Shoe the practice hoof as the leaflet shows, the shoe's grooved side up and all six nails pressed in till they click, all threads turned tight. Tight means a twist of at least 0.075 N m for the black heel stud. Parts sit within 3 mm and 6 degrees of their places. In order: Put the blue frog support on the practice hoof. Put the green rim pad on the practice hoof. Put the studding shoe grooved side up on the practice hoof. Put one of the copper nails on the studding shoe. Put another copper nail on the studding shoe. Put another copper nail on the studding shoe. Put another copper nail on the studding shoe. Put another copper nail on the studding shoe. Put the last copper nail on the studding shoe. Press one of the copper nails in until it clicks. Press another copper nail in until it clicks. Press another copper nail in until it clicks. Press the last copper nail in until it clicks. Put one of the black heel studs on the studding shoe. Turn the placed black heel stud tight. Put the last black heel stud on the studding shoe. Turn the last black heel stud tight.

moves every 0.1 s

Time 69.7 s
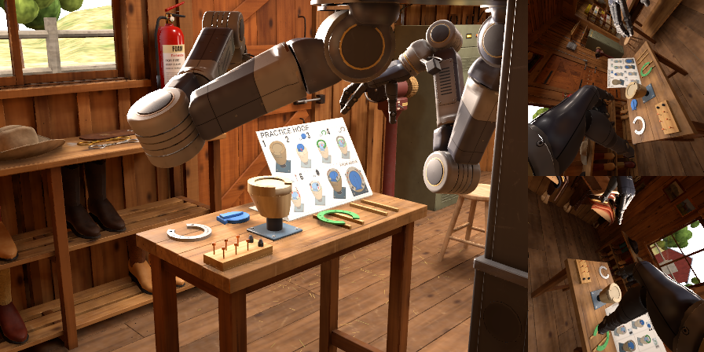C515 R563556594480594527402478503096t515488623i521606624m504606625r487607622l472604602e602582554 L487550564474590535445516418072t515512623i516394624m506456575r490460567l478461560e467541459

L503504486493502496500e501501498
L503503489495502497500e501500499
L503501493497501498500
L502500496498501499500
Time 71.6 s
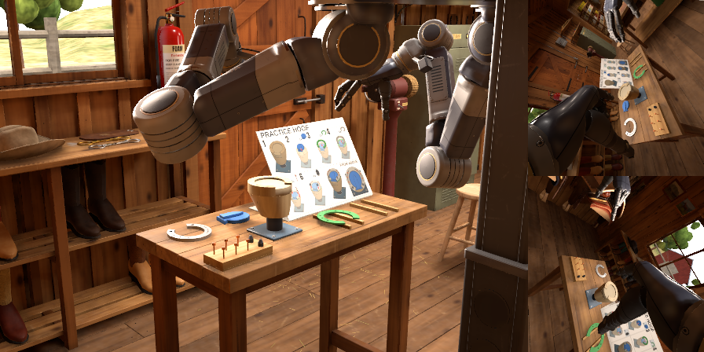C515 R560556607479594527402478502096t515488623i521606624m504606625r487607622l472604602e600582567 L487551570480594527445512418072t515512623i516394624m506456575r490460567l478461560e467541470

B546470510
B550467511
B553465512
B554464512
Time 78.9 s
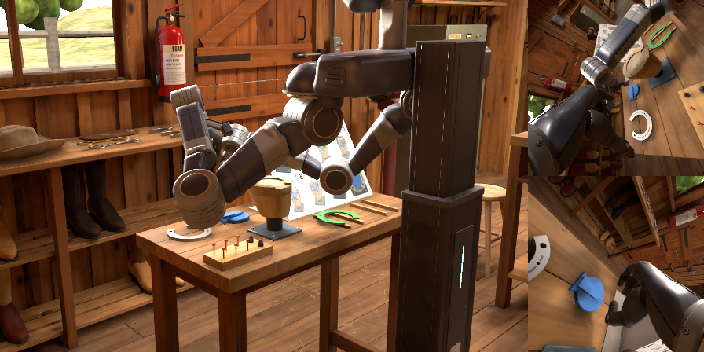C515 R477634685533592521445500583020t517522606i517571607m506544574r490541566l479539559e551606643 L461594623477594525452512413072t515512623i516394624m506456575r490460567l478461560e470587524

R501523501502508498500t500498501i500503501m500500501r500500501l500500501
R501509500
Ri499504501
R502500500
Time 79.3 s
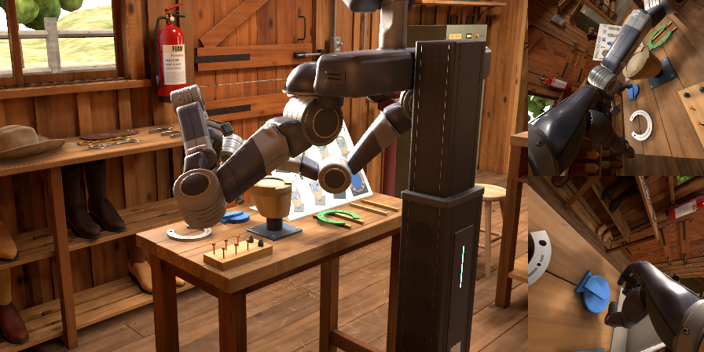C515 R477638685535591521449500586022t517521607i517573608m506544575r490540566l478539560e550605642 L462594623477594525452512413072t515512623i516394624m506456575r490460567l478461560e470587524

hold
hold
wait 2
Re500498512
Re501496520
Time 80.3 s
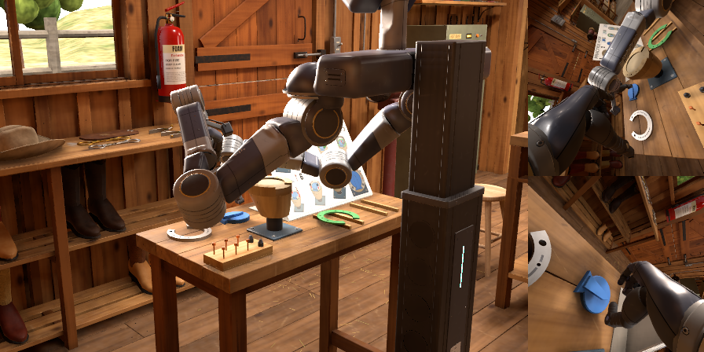C515 R477638685535591521449500586022t517521607i516573608m506544575r490540566l478539560e551603653 L461594623477594525452512413072t515512623i516394624m506456575r490460567l478461560e470587524

Re500491518
Re499490517
Re499489517
Re499487517
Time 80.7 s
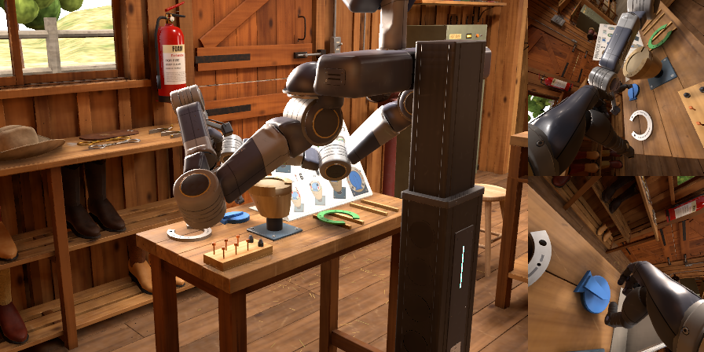C515 R477638685535591521449500586022t517521607i516573608m506544575r490540566l478539560e551599661 L461594623477594525452512413072t515512623i516394624m506456575r490460567l478461560e470587524

Re498486516
Re498487513
hold
hold
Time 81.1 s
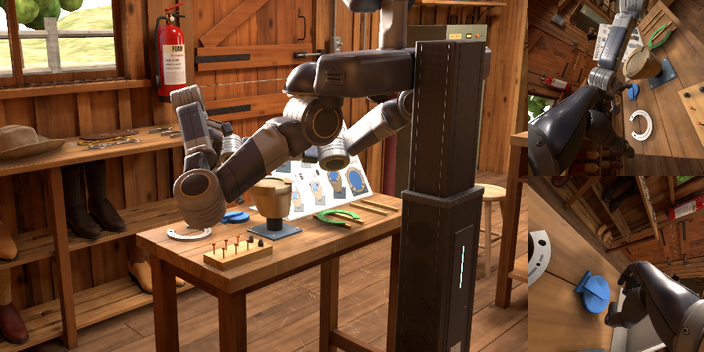C515 R477638685535591521449500586022t517521607i516573608m506544575r490540566l478539560e550594666 L461594623477594525452512413072t515512623i516394624m506456575r490460567l478461560e470587524

hold
R501510500
R499520500500499500500
R499521500
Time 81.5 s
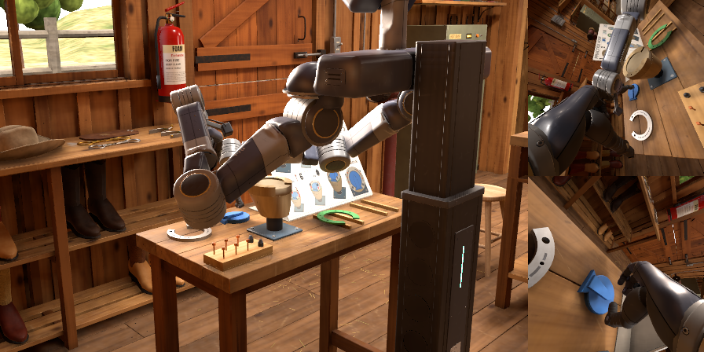C515 R476643685535591521448500586022t517521607i516573608m506544575r490540566l478539560e551595665 L461594623477594525452512413072t515512623i516394624m506456575r490460567l478461560e470587524

R500517499
R501514500
R501511500
hold
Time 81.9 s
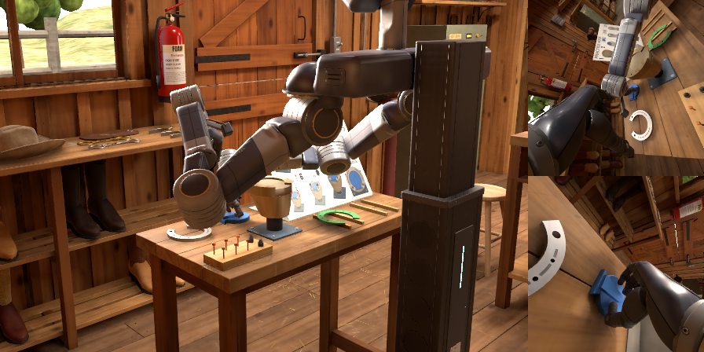C515 R476649685535591521448500585022t517521607i516573608m506544575r490540566l478539560e550597663 L461594623477594525452512413072t515512623i516394624m506456575r490460567l478461560e470587524

hold
R502499500
hold
hold
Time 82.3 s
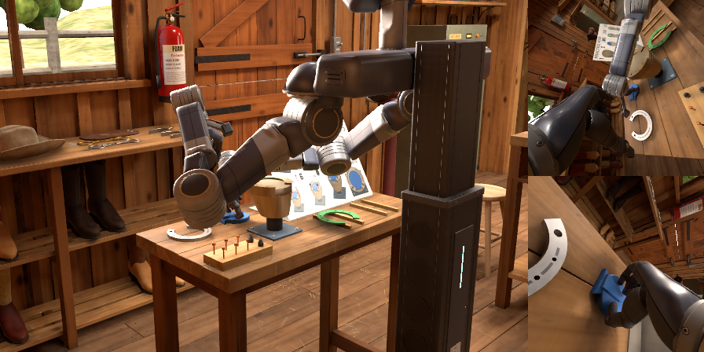C515 R476650685535591521448500585022t517521607i516573608m506544575r490540566l478539560e551597663 L461594623477594525452512413072t515512623i516394624m506456575r490460567l478461560e470587524

hold
Rt501505500i501495500
hold
Ri501495500
Ri500495500
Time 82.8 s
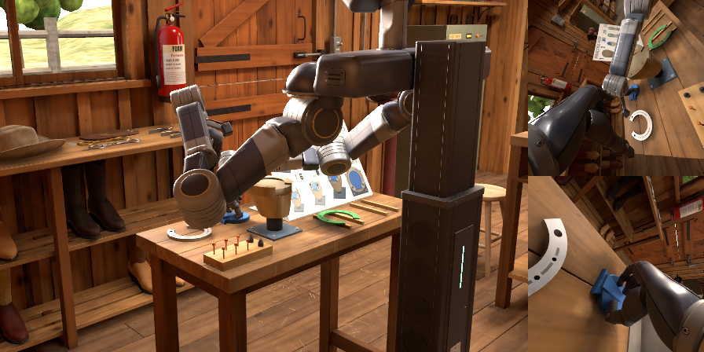C515 R476650685535591521448500585015t517526607i517568608m506544575r490540566l478539560e551597663 L461594623477594525452512413072t515512623i516394624m506456575r490460567l478461560e470587524

Rt500501500i501495500
Rt500501500i501495500
Rt500503500i501495500
Rt500504500i500495500
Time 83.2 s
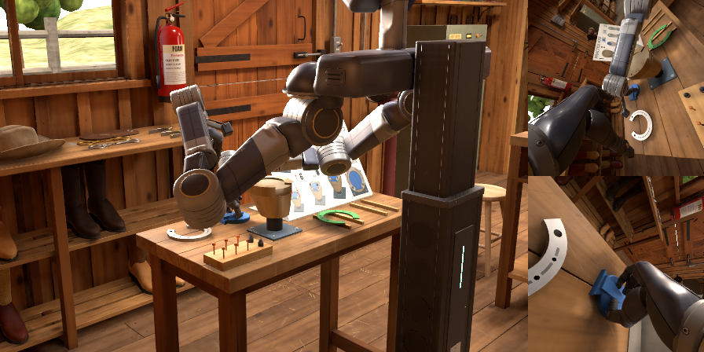C515 R476650685535591521448500585010t517528607i518562608m506544575r490540566l478539560e551597663 L461594623477594525452512413072t515512623i516394624m506456575r490460567l478461560e470587524

Rt500504500i500495500
Rt500502498i500497498m500500499r500500499l500500499
R501500500t500507496i501493496m500500497r500500497l501500498
Rt501512494i502489493l501500497
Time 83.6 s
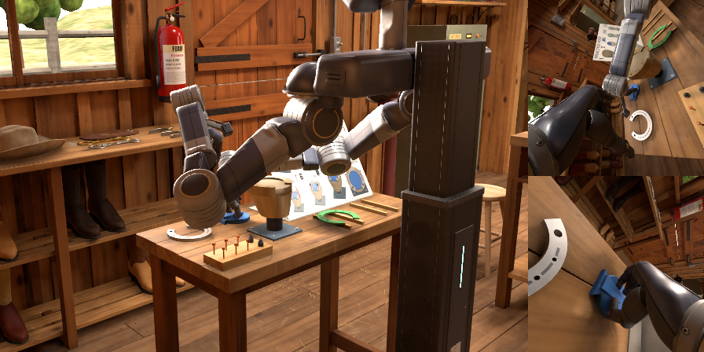C515 R476650685535591521448500585008t517529606i518561608m506544573r490540565l479539559e551597663 L461594623477594525452512413072t515512623i516394624m506456575r490460567l478461560e470587524

Ri502489494m500500497r500500497
Rt502513494i503486493m500500497r500500497l501500497
Rm500500497r500500497
Rt501512494m500500497r500500497l501501498
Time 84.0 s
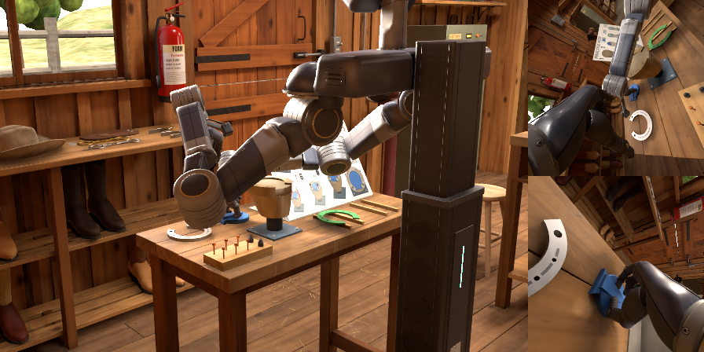C515 R476650685535591521448500585007t519530606i520562608m506544569r490540561l479539555e551597663 L461594623477594525452512413072t515512623i516394624m506456575r490460567l478461560e470587524

Rm500500497r500500497l500500498
hold
Rm500500497r500501497l500500498
hold
R501496500m500500497l500501498
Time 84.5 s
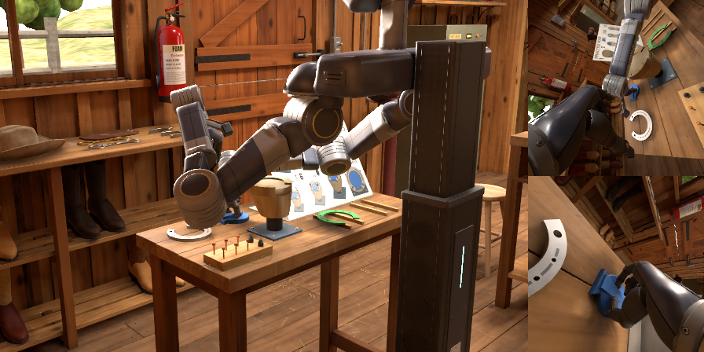C515 R476649685534591522448500585007t519530607i520562608m506544565r490541558l479539553e551597663 L461594623477594525452512413072t515512623i516394624m506456575r490460567l478461560e470587524

R501490500
R500479501499495500500m500501498r499501499l500501499
R499468502497489501500e510495519
R498458505495481503500
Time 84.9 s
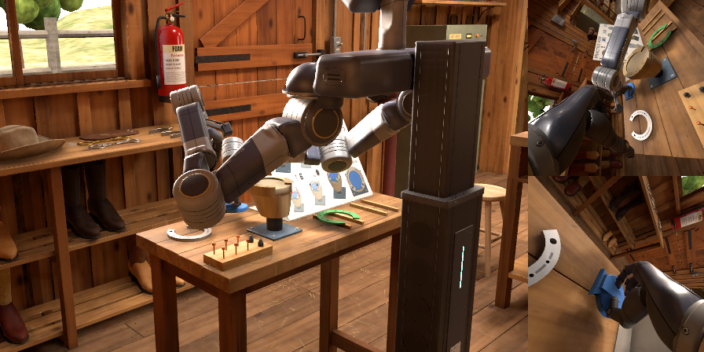C515 R475639685531592523438502578007t518531606i520562609m506545563r490542557l478541551e552596667 L461594623477594525452512413072t515512623i516394624m506456575r490460567l478461560e470587524

R496449507494473504500i501485491r500501499l500501499
R495445508494469504500
R494444508495467504500
R499450503497467503500
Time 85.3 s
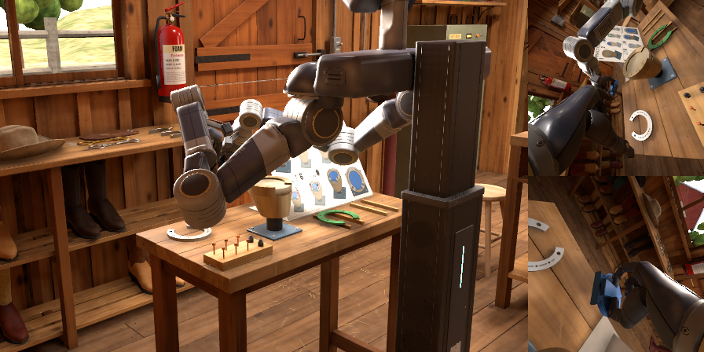C515 R471615689513596525408502540007t516531607i526561609m506545563r490542556l478541551e560593679 L461594623477594525452512413072t515512623i516394624m506456575r490460567l478461560e470587524

R508460495499467503500e519494520
R520474484500466503500t504512494r500501500e527504516
R533488474501466503500e534516509
R541498467502467502500e538523503
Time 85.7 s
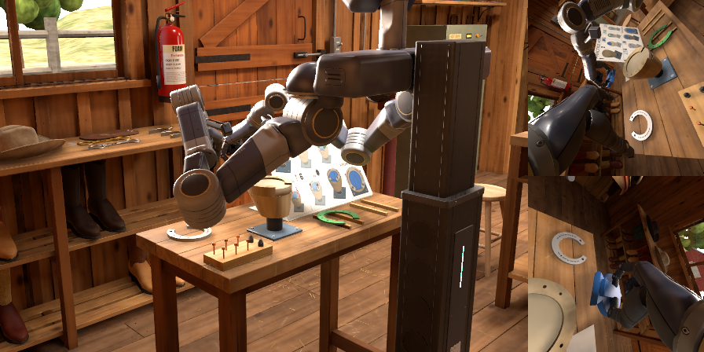C515 R481606681494596529401497489007t516531607i527561609m506545563r490543556l478541551e572595686 L461594623477594525452512413072t515512623i516394624m506456575r490460567l478461560e470587524

R545503463504467501500t505513493i495485490e538523499
R544505462506467501500e536521497
R542505464506469501500e532518495
R536504469505474500500t503512493i503486492e525513495
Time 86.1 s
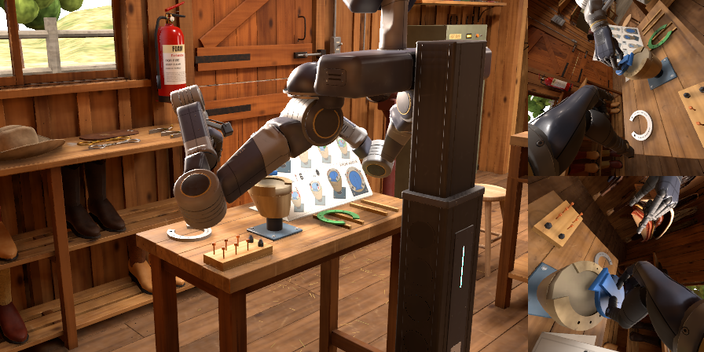C515 R499607665477592531417498444007t520530607i518562608m506545563r490543556l478541551e588604685 L462594623477594525452512413072t515512623i516394624m506456575r490460567l478461560e470587524

R527504477504481500500e517508496
R516503487502489499500
R507502495500496499500
Rt499512494
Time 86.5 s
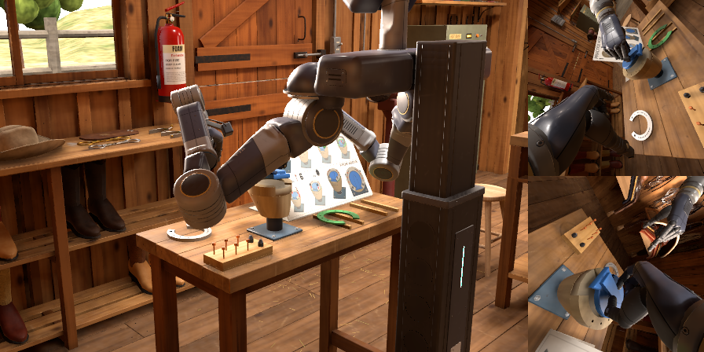C515 R505608661472591530426500432007t521530607i518562608m506545563r490543556l478541551e593607684 L461594623477594525452512413072t515512623i516394624m506456575r490460567l478461560e470587524

hold
hold
hold
hold
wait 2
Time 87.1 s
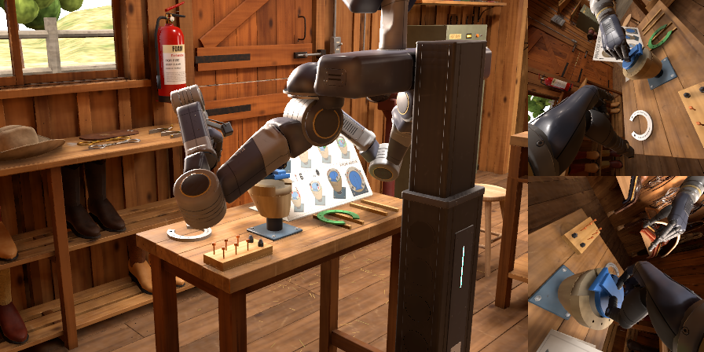C515 R505608661473591530426500433007t520530607i518562608m506545563r490543556l478541551e593607684 L461594623477594525452512413072t515512623i516394624m506456575r490460567l478461560e470587524

R501501500502498500500
R500503501503496500500
R500505501504495500500
R500506501504495500500
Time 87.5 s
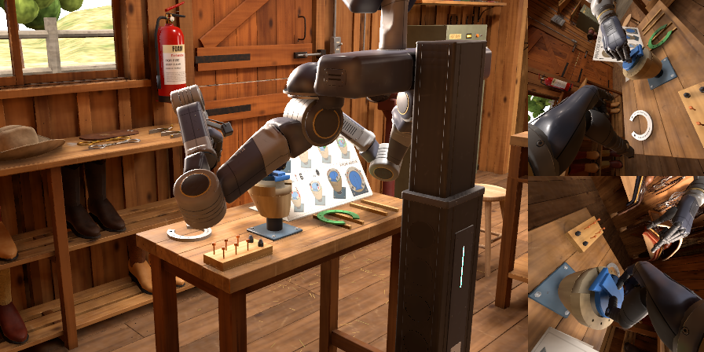C515 R504609661471590532430503429007t520530607i518562608m506545563r490543556l478541551e593607684 L461594623477594525452512413072t515512623i516394624m506456575r490460567l478461560e470587524

R500506501502496500500
R501506500501497500500
R501506499
R501505499
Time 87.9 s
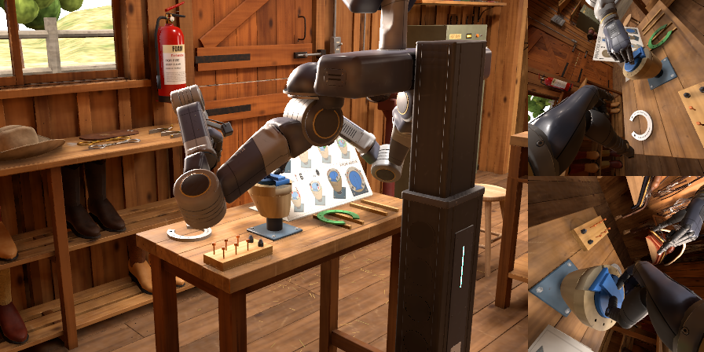C515 R504612661470589533433504426007t520530607i518562608m506545563r490543556l478541551e595608683 L461594623477594525452512413072t515512623i516394624m506456575r490460567l478461560e470587524

R502503500t499512494i503485492
hold
hold
hold
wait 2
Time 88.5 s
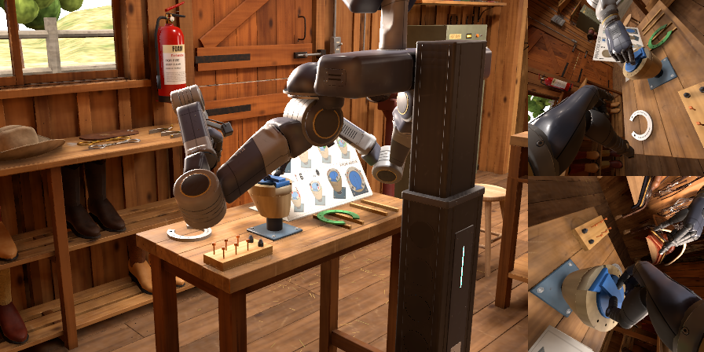C515 R504613661470589533433504426007t519530607i518561608m506545563r490543556l478541551e595609683 L461594623477594525452512413072t515512623i516394624m506456575r490460567l478461560e470587524

R501500500t499509496i502489494 L508499509t500496501i500504501
Rt500503498i501496498 L515499520t500488501i500511501
R501500500t500499500i500501500 L520500530t500489501i500511501
Rt501498500i500502500 L523500535t500488499i500514495e484491528
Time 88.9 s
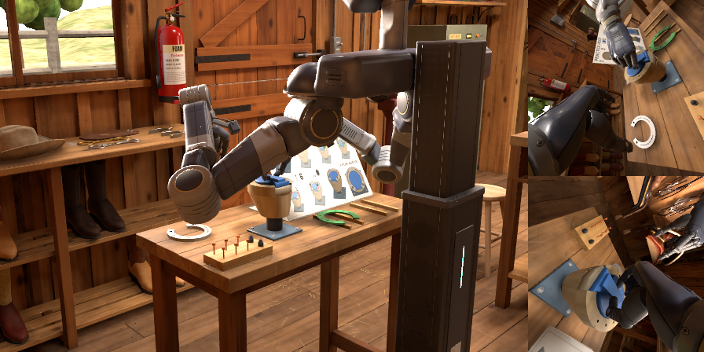C515 R504613661470589533433504426008t519530607i518562609m506545563r490543556l478541551e595609683 L466594631477594525452512413057t515502624i516405625m506456575r490460567l478461560e466586531

Rt500496501i499503500 L521499529t500490494i500513488e486489524
R501498500t500495500i500504500 L515499519t500488487i501514483e491494518
R502490499t498491500i499510499m500499505r500498503l500499503 L508499509t501489484i501511487
R505482501500502501500t498495499i499508499m500498507r500497504 Lt501490488i501509494
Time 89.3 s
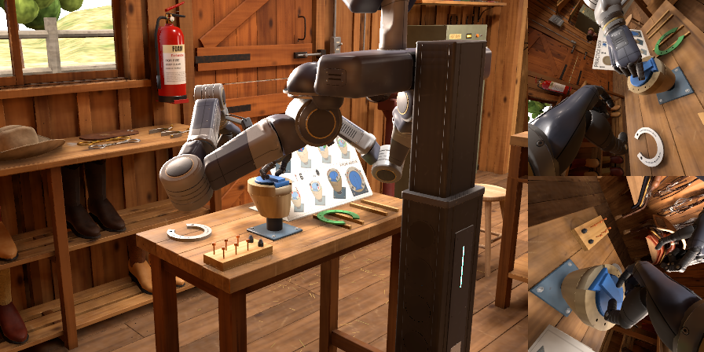C515 R504612661470590533433504426017t519524607i517568608m506544564r490543556l478541551e594608684 L473594641477594525453511413033t516488613i516423609m506456575r490460567l478461560e461583539

R518480509497510503500i499504499m500498508r500499505l501498506 Li500503499
R533481518493518504500m500500506r500499503l501499503 L501499499i500503500
R547484526490525505500t499501500i500499500m500501504 Lt500495499
R555487531488530506500m500501503r500500502l500500502 Lt500495498i501506498m500500499r500500499l501500499
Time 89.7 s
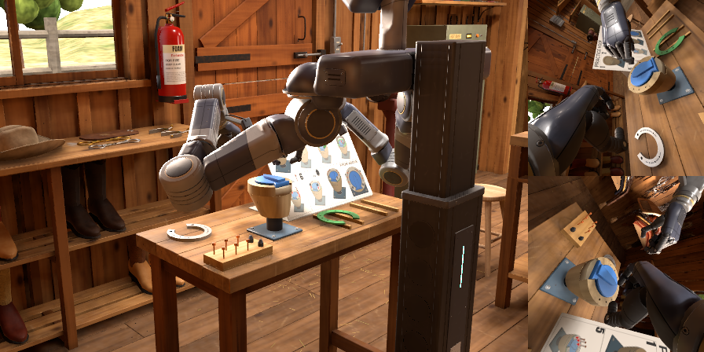C515 R517604669473591531416494445021t517522606i517572608m506543573r490541561l479539556e604612680 L472594641477594525452512413024t516481607i517427608m506456575r490460567l478461560e462583538

R555488531488530507500r500500502 Lt500498500i500501500
R551489529489528506500 Lt500496499i501506498m500500499
R540492522491522504500r500500502l500500502e518509478 Lt501490497i502510496m500500497r500500497l500500498
R527495514494515502500r500500502 Lt501500500i499498501m500500501r500500501l500500501
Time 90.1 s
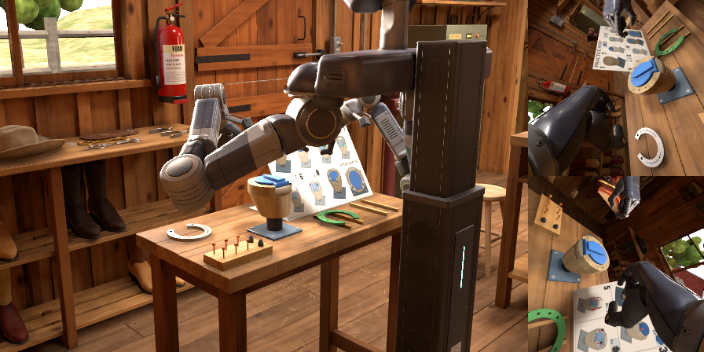C515 R538599682476593526403479485020t517522607i517572608m506544574r490541564l478539558e616620666 L473594641477594525452512413014t516475605i518434605m506456573r490460565l479461559e462583538

R513498507497508501500r500500502 Lt500503501i499494502m500500501r500500501l500500501
R504499502l501500501
Rr500500501
hold
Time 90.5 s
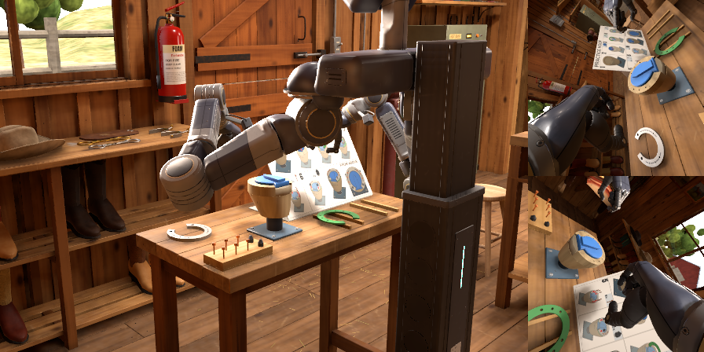C515 R542598684477594525403478493020t517522607i517572608m506544574r490541566l479539559e617620664 L472594641477594525452512413020t517477606i517429607m506456574r490460566l479461560e462583539

hold
Rt500496505i499507504m500501505r500500501
Rt501481513i499526507m499510521r499501515l500499505
Rt500462512i502545504m497544540r496523541l499506529
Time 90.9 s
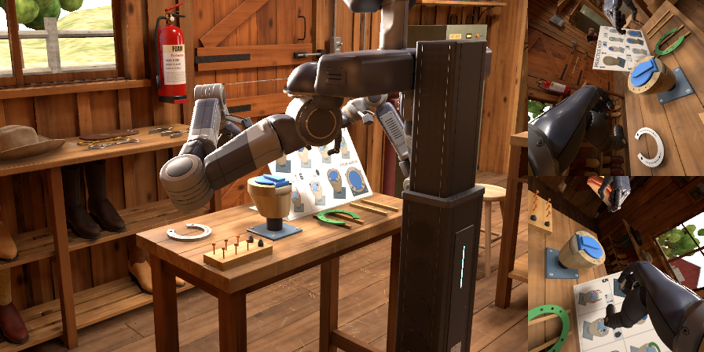C515 R542598684477594525403478493041t517512616i515588614m505548588r490540575l479538563e617620664 L473594641477594525452512413020t517478606i517429607m506456574r490460566l479461560e462583538

Rt497450497i504544497m498577530r494564545l494539545
Rt495460488i504529493m499576511r496587522l491579524
Rt498478487i503515493r499568498l491578496
Rt501493493m500518493r503533489l495545482
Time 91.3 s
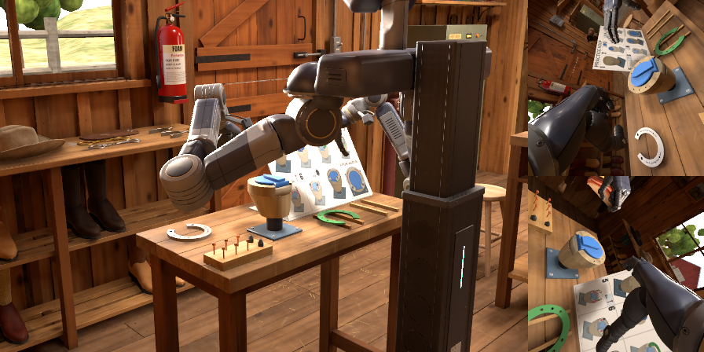C515 R542598684477594525403478493096t514465608i520627608m504628610r485625608l470616593e617620664 L473594641477594525452512413020t517478606i517429607m506456574r490460566l479461560e462583538

Rt502497497r503510494l500513489
R502501499500499500500t501500500i501501500m500501500r502501500l501504496
R505509498498496498500t500505503i500498501m500498501
R508520497497493496500t500502502i500498503m500498502l500502498
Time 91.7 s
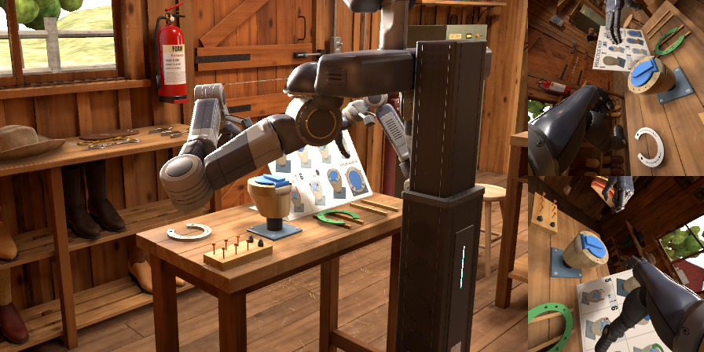C515 R543602683478595523403480489096t515466608i521628607m504629609r488629606l470623586e618621663 L473594641477594525452512413020t517478606i517429607m506456574r490460566l479461560e462583538

R513532497496488493500t500505503i500497502m500497501
R517542496494484491500t500499500i500500501m500499501
R519547495493482490500
R519548494493482489500
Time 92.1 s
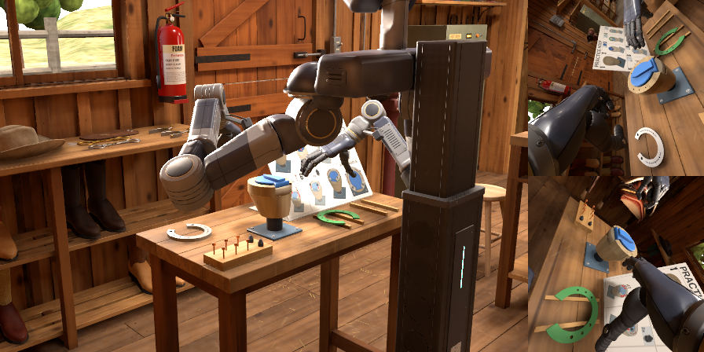C515 R550621681488599509406491467096t515467609i521628609m504628610r488628606l470624585e617625651 L473594641477594525452512413020t517478606i517429607m506456574r490460566l479461560e462583538

R518546494494483490500
R517542495495484491500t500499499e501502491
R513531496496488493500e504500498
R509520498497492495500e505498501
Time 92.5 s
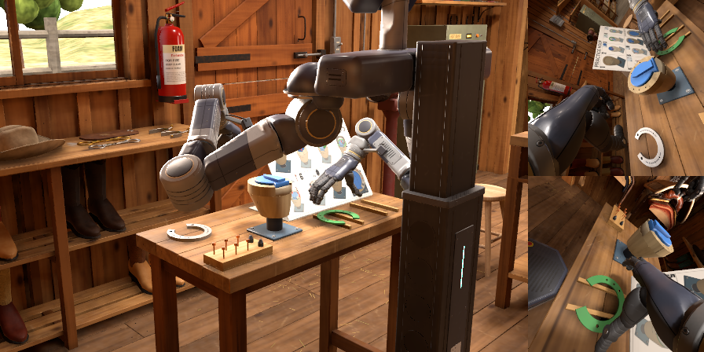C515 R557637679499600500415499448096t515466608i521628609m504628610r488628606l470624585e617627645 L473594641477594525452512413020t517478606i517429607m506456574r490460566l479461560e461583539

R505509499e504498502
R502502499
hold
hold
hold
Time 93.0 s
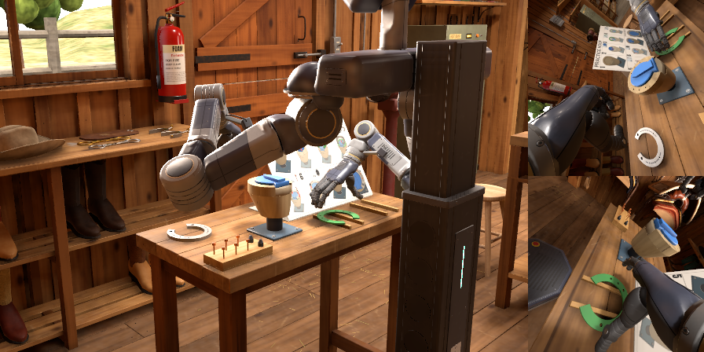C515 R558639679500600500416500446096t515466608i521628609m504628610r488628606l470624585e618626645 L473594641477594525452512413020t517478606i517429607m506456574r490460566l479461560e462583538

R499508502
R498517503
R498519502500499500500
R499518501
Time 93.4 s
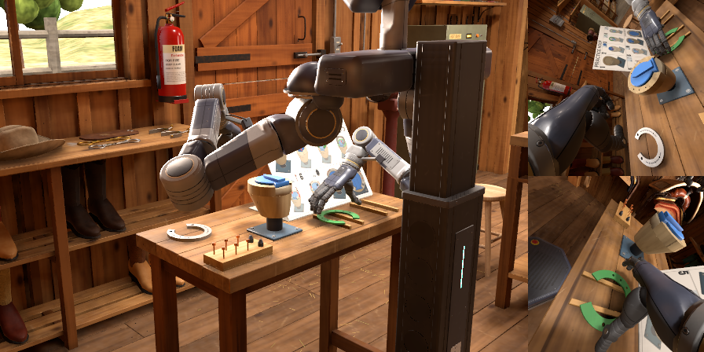C515 R557645680500600500416500446096t515466608i521628609m504628610r488628606l470624585e617627643 L473594641477594525452512413020t517478606i517429607m506456574r490460566l479461560e462583538

R500515500
R501511499
hold
R501501499
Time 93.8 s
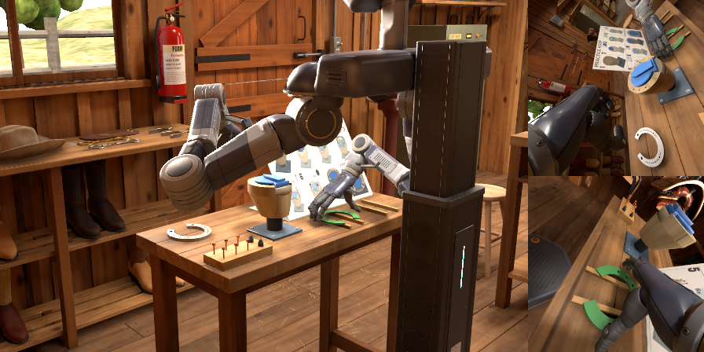C515 R557650680500600500416500445096t515466608i521628609m504628610r488628606l470624585e615628639 L473594641477594525452512413020t517478606i517429607m506456574r490460566l479461560e462583538

hold
hold
hold
Rt500507506i500491507m500492507r500492507l502493508
Rt500512509i500487509m500488509r500489509l502489511
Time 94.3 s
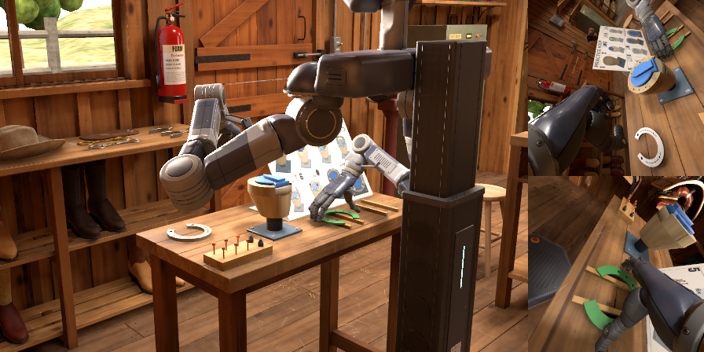C515 R557650680500600500416500445096t515469611i521624612m504624614r488625610l471620589e615628639 L473594641477594525452512413020t517478606i517429607m506456574r490460566l479461560e462583538

Ri500487509m500488509r500488509l502489510
Rt500508505i500488508m500487508r500487508l501489509
Rt500499501i500501500m500493504l500492506
Rt500497497i500500499m500501498r500498502l500499501
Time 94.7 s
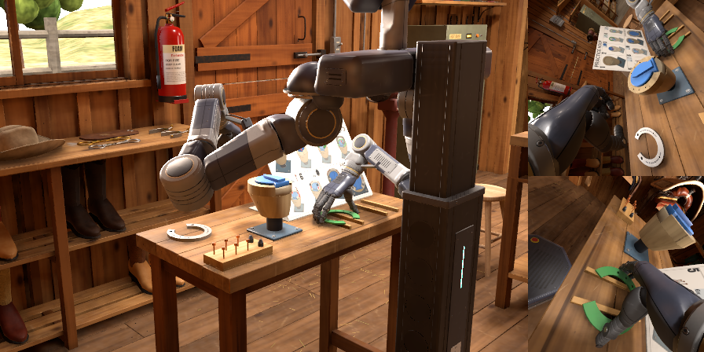C515 R557650680500600500416500445096t515473615i521616618m504614622r488611619l472607600e615628639 L473594641477594525452512413020t517478606i517429607m506456574r490460566l479461560e462583538

Rt500502500i500499499
Rt500506502i500496501m500503497
Rt500508504i500494503m500495502r500498501l500498501
Ri500493503
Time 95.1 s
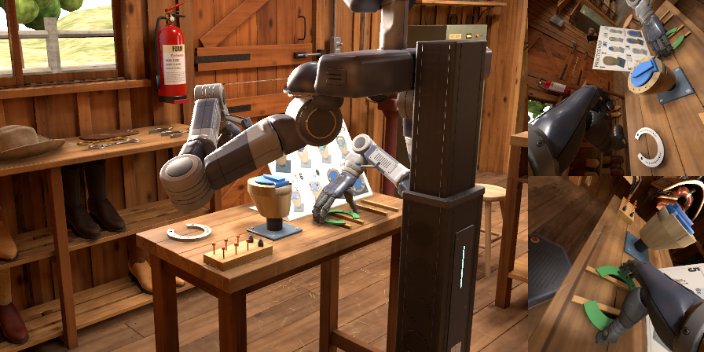C515 R557650680500600500416500446096t516477617i521616618m504616619r488612619l472608599e615628639 L473594641477594525452512413020t517478606i517429607m506456574r490460566l479461560e462583539

Rt500505502i500491504m500493503r500495502l500497502
Rt498504501i500490505r500496501
Rt497503501
Rm500494502l500499501
hold
Rt496503500r501498501
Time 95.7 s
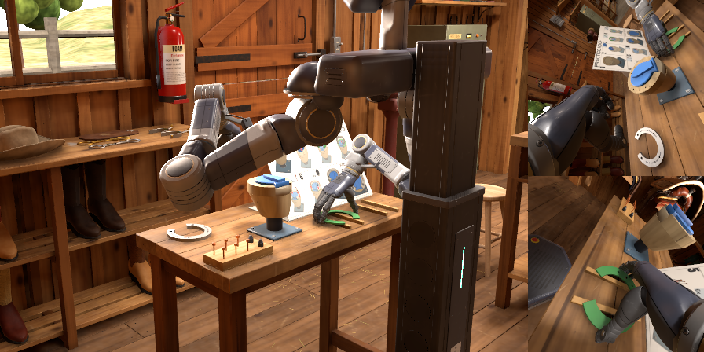C515 R557650680500600500416500445096t517477617i521616619m504615620r488611619l472606601e615628639 L473594641477594525452512413020t517478606i517429607m506456574r490460566l479461560e462583539

R501497500
R501490500
R500480500r500496501
R501470500e514493524
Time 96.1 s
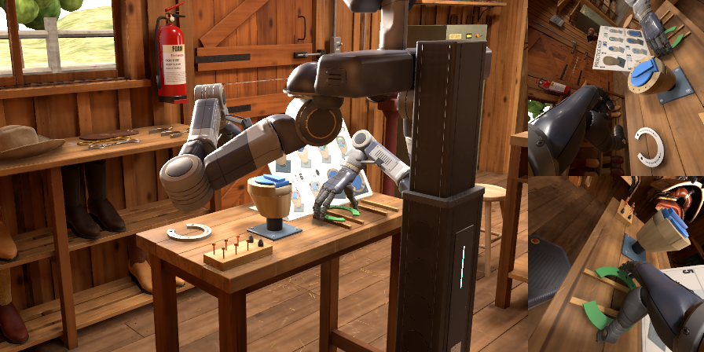C515 R557645680500600500416500446096t515478617i522616619m504616621r488612619l472606601e617627643 L473594641477594525452512413020t517478606i517429607m506456574r490460566l479461560e462583539

R501458500e524486538
R501448500e533476553
R500444499e536464561
R498443498e533452562
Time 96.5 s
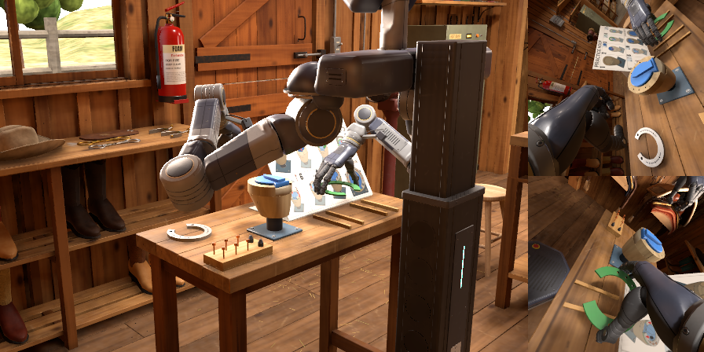C515 R557624680500600501416501445096t515478617i522616619m504616621r487612619l472606601e629616665 L473594641477594525452512413020t517478606i517429607m506456574r490460566l479461560e462583538

R491444496e521446560
R480448493t497501500i499490504m501494502r501496501e499453554
R467457489e476464546
R455468485e462472539
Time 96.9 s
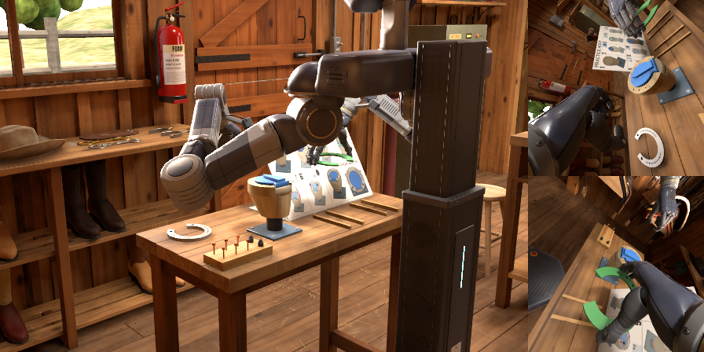C515 R548601677501600500416501445096t515477617i521615619m504615621r488611619l472606601e629596689 L473594641477594525452512413020t517478606i517429607m506456574r490460566l479461560e462583538

R449480483e455476531
R446491482
R445499482500501501500
R445504482e448497505
